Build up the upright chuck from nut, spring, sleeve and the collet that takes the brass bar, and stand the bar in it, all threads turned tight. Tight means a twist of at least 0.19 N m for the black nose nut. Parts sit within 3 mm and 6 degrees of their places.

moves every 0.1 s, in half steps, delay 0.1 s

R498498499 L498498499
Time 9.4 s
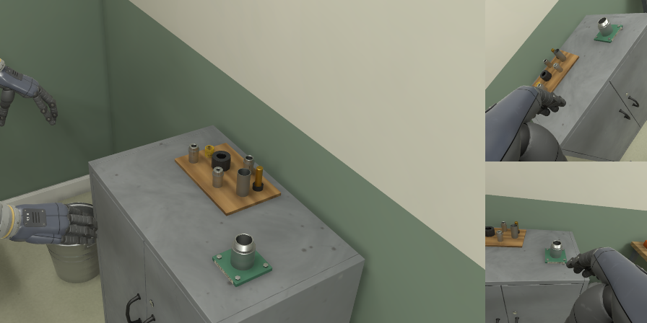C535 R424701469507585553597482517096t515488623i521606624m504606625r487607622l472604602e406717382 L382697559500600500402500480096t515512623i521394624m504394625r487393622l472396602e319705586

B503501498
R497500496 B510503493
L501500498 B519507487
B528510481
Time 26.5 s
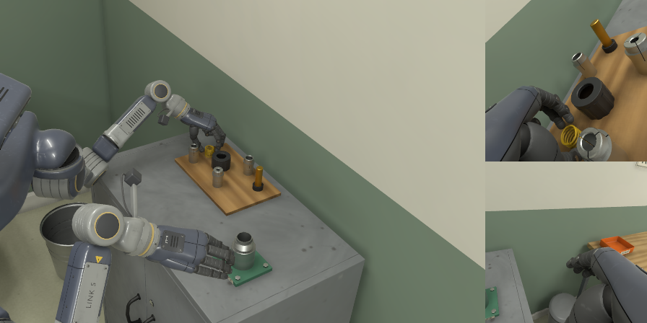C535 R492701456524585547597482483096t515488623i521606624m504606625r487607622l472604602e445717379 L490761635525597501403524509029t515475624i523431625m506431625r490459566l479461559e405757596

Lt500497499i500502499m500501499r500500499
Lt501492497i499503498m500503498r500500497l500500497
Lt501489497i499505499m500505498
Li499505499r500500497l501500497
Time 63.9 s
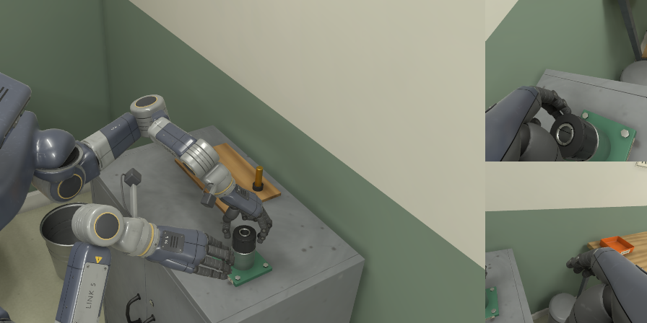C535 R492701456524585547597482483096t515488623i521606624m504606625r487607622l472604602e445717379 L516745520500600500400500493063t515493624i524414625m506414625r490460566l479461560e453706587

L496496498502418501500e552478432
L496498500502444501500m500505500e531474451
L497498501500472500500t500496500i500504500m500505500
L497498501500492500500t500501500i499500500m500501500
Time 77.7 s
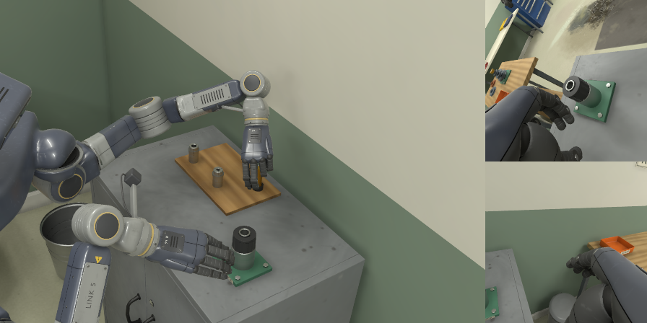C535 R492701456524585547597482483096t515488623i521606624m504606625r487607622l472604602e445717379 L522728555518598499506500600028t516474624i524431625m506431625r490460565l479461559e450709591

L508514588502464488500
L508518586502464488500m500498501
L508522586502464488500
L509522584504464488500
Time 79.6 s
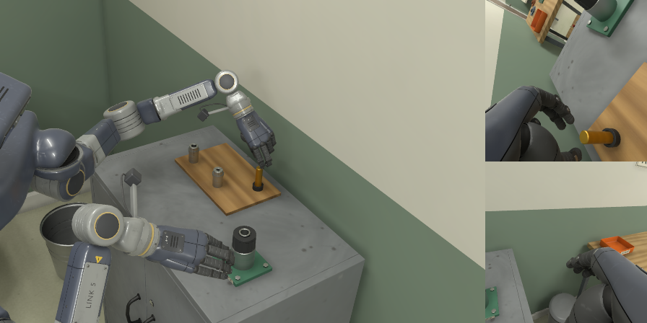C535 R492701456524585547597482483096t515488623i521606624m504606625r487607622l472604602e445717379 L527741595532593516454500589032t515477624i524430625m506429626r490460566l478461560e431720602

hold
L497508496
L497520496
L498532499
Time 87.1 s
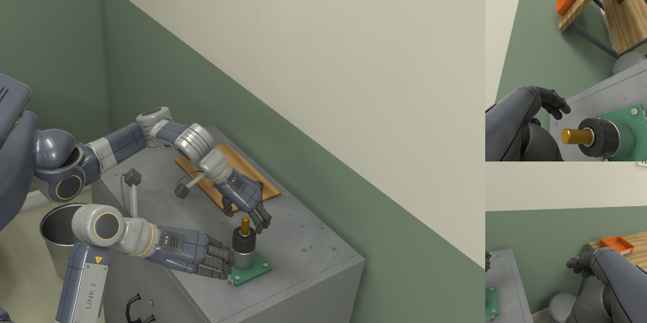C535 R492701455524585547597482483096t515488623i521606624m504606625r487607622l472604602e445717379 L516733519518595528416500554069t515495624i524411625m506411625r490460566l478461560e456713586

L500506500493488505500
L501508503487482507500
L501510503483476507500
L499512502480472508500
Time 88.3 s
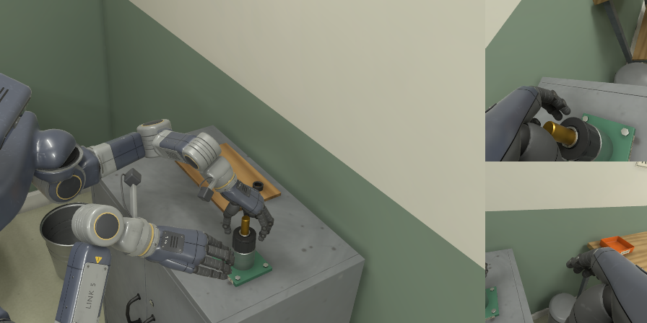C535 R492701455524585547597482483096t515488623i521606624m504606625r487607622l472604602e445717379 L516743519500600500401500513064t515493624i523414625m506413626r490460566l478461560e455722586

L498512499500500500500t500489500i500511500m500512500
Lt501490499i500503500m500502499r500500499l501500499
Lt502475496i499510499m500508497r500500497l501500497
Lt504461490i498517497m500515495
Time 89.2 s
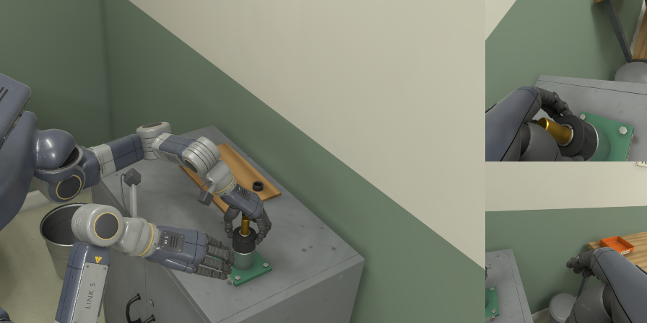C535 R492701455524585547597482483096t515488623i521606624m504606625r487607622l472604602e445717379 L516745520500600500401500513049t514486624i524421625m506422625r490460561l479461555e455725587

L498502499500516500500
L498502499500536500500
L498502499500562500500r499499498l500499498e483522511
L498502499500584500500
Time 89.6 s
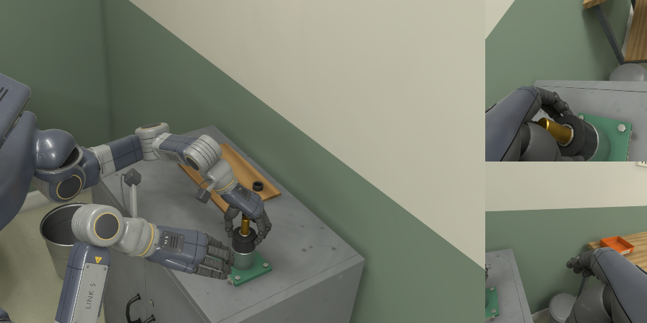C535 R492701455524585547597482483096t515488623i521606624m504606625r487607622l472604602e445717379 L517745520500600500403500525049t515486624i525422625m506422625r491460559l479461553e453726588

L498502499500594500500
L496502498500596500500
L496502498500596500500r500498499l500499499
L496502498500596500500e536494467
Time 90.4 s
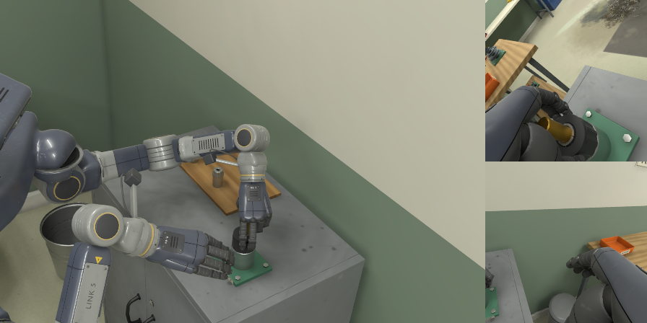C535 R492701455524585547597482483096t515488623i521606624m504606625r487607622l472604602e445717379 L517745519500600500495500600049t517486624i524421625m506422625r490458556l478459551e461729580

L496500500500540500500
L494500499500532500500t499460487m501518495l500499500
L493500501500526500500e514488482
L493500501500524500500t496460487i498523495
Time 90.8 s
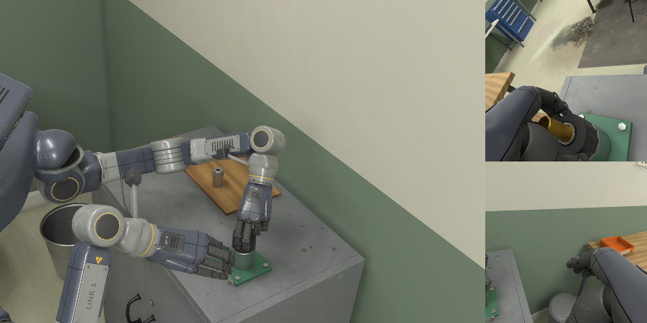C535 R492701455524585547597482483096t515488623i521606624m504606625r487607622l472604602e445717379 L517745519500600500526500597049t520485624i524421625m505422625r490458556l478458551e466726573

L494500499500518500500
L496500500500512500500
L495500502500510500500e505488496
L495500502500510500500t494460487
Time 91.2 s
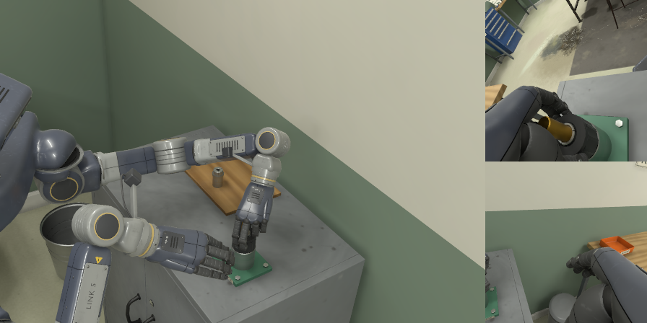C535 R492701455524585547597482483096t515488623i521606624m504606625r487607622l472604602e445717379 L517746519500600500534500594049t520485624i523421625m505422625r490457556l478458551e467725572

hold
L495500502500508500500
Lt493460487
L496500500500508500500
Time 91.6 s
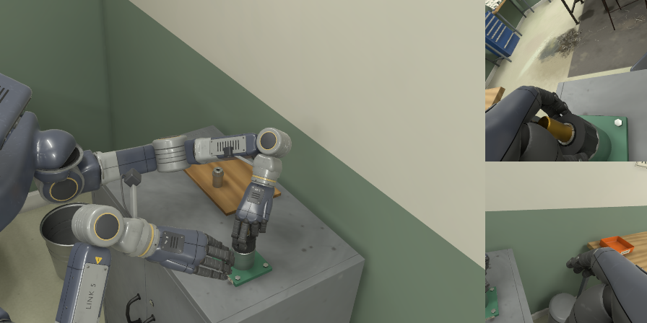C535 R492701455524585547597482483096t515488623i521606624m504606625r487607622l472604602e445717379 L517746519500600500537500593049t520485624i523421625m505422625r490457556l478458551e467724572

Lt491460487
hold
Lt492465490i499519496m501515496
Lt496485498i500508499m501507499e500490500
L496498500t500501500i500499500m500499500
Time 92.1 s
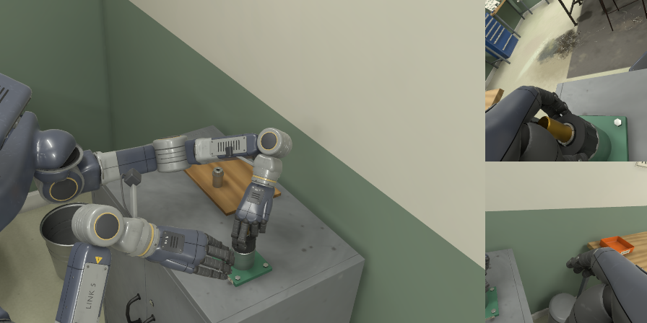C535 R492701455524585547597482483096t515488623i521606624m504606625r487607622l472604602e445717379 L517746519500600500538500593049t520485624i523421625m505422625r490457556l478458551e467724572

Lt500502500i500498500m500498500e500488500
L497496501t500503500i500497500m500497500
L497490501t500503500i500496500m500497500e500486500
L496482498t498510500i500490500m500490500r500500503l501502502e501484498
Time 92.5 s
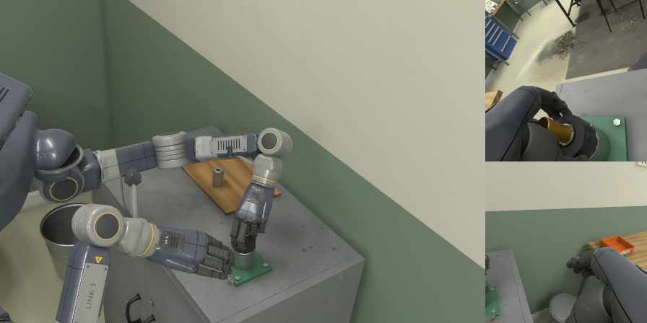C535 R492701455524585547597482483096t515488623i521606624m504606625r487607622l472604602e445717379 L517745519500600500539500592055t520488624i523418625m505419625r490457556l478458551e467722572

L498472499t497509500m501490500r500501504l500501503
L498460499t496506500i501496500m501494500r500502507l501502506
L496444500t497501500l500501503e504454493
L496426500r500500503e503438490
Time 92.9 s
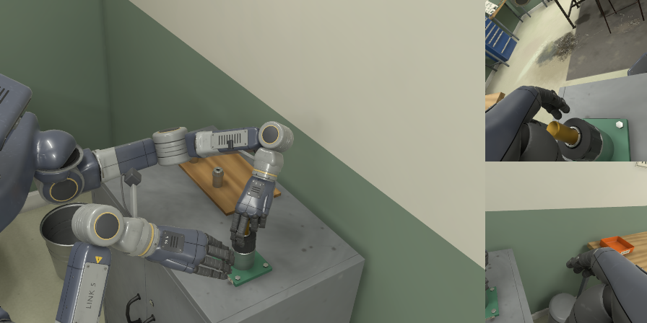C535 R492701455524585547597482483096t515488623i521606624m504606625r487607622l472604602e445717379 L517740519500600500540500592073t517497625i523409625m506410625r490459560l478459554e467718572

L493418501494500494500t499499500r500500502l501501503e497448496
L484418500488500489500r500500502l501501503e488470510
L465428506484498483500e474488536
L442444510482498479500r500500502l500500502e461510556
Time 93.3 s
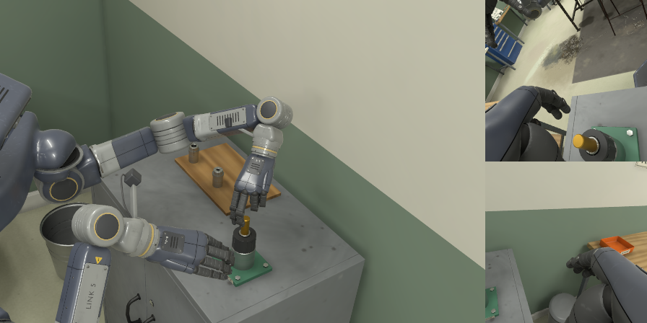C535 R492701455524585547597482483096t515488623i521606624m504606625r487607622l472604602e445717379 L515723519504600496540502592071t516497625i524410625m506410625r490459564l479461558e466707572

L433460512481498481500e454522561
L434472510483498484500e456526553
L447482506488500489500e467522537
L467490503492500494500
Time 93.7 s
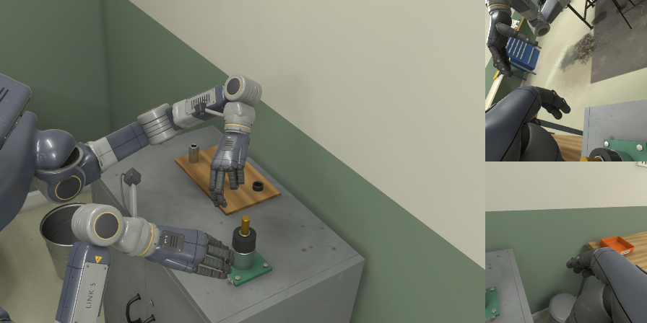C535 R492701456524585547597482483096t515488623i521606624m504606625r487607622l472604602e445717379 L503713521519597483539508592071t516497625i524410625m506410625r490459566l479461560e456710585

L484496500
L494498499
hold
hold
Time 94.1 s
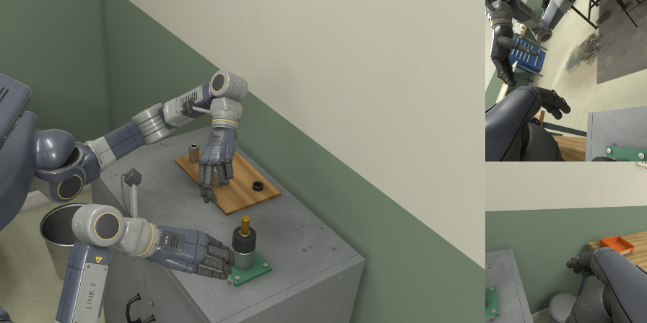C535 R492701455524585547597482483096t515488623i521606624m504606625r487607622l472604602e445717379 L499712522522596480539510591071t516497625i524410625m506410625r490459566l479461560e453713588

hold
hold
hold
hold
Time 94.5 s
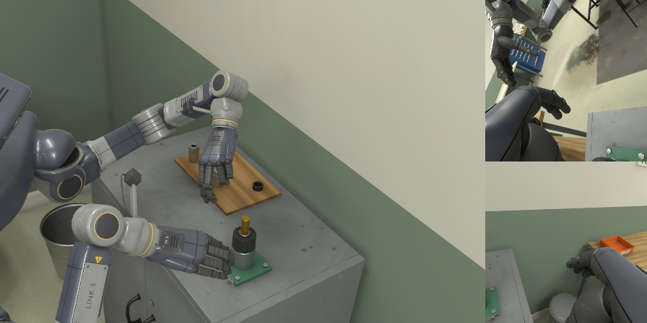C535 R492701455524585547597482483096t515488623i521606624m504606625r487607622l472604602e445717379 L499712522521596480539510591071t516497625i524410625m506410625r490459566l479461560e453713588

hold
hold
hold
hold
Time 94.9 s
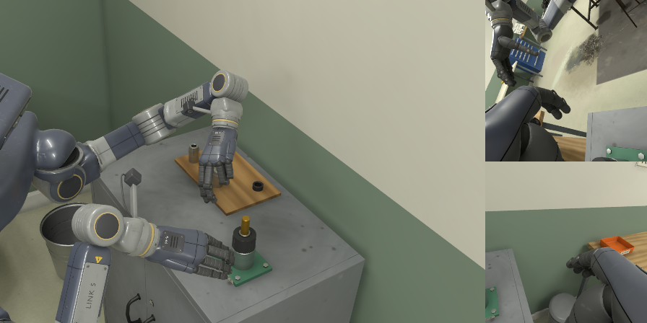C535 R492701455524585547597482483096t515488623i521606624m504606625r487607622l472604602e445717379 L499712522521596480539510591071t516497625i524410625m506410625r490459566l479461560e453713588

done
